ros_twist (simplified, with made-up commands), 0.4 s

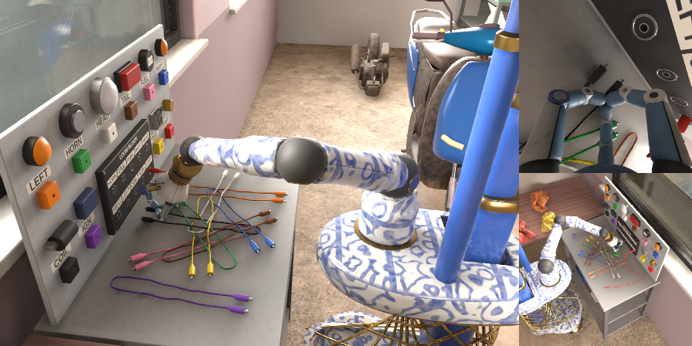R 671 5 17, 52 -13 -85, 21 -94 27, 3, tips 0 -8 132, 9 5 130, -8 6 132. Base. Camera 264 973 742, 11 -85 -51, -99 -13 1

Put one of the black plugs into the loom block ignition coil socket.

twist: {linear: {x: 0.000, y: -0.001, z: 0.062}, angular: {x: 0.00, y: 0.00, z: 0.00}}
gripper: {position: 0.000}
thumb: {thumb_x: 0.000, thumb_y: 0.007, thumb_z: -0.004}
index: {index_x: -0.008, index_y: -0.004, index_z: -0.005}
middle: {middle_x: 0.008, middle_y: -0.004, middle_z: -0.006}
cmd_vel: {linear: {x: 0.000, y: 0.000}, angular: {z: 0.000}}
